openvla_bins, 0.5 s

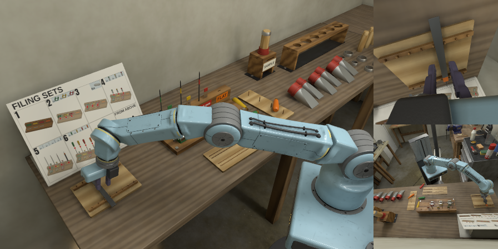R -259 187 986, -18 80 57, -74 27 -62, 24. Camera 819, -1 -77 -63

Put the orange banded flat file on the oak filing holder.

127 131 129 128 129 128 87
